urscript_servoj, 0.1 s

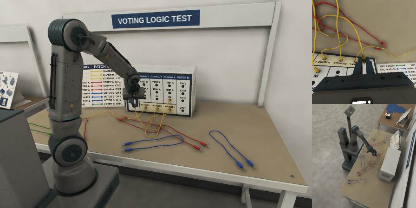R joints 38 7 21 124 35 29 -65, 518 -73 122, 47 18 -86, -35 94 1, 11. Torso joints 454. Base. Camera -413 -493 544, 88 28 -39, 29 -96 -4
servoj([0.6553, 0.1280, 0.3662, 2.1715, 0.6045, 0.5004, -1.1386])
rq_move(231)
set_torso([0.454])
set_base([0.000, 0.000, 0.0000])

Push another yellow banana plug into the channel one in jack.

servoj([0.4927, 0.1647, 0.2731, 2.1186, 0.3683, 0.3850, -0.6548])
rq_move(254)
set_base([0.000, 0.000, -0.0001])
